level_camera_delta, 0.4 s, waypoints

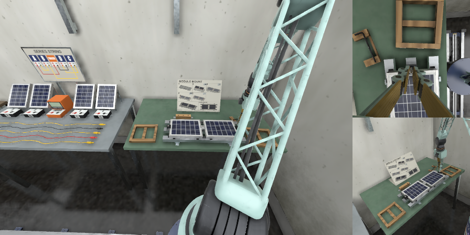R 485 661 724, 3 100 1, -23 2 -97, 10. Base. Camera 1605, 0 64 76, 100 0 0

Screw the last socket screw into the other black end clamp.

R500510500500500500495 B500500500
